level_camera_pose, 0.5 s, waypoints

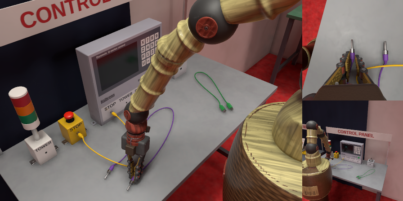R -83 860 614, -8 98 -20, -91 1 41, 14. Base. Camera 1735, -1 63 78, 100 2 0
R479715403492598480409501541014 B500500500

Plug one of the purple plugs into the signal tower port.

R471700402483596477421501562000
